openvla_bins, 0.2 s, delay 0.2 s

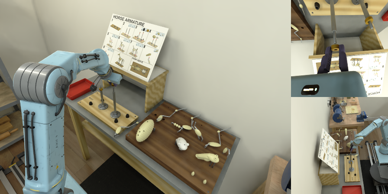R -182 -75 889, 14 44 89, -91 -29 28, 19. Base. Camera 714, 6 -79 -61

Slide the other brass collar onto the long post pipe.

128 131 130 128 128 128 0 128 128 128
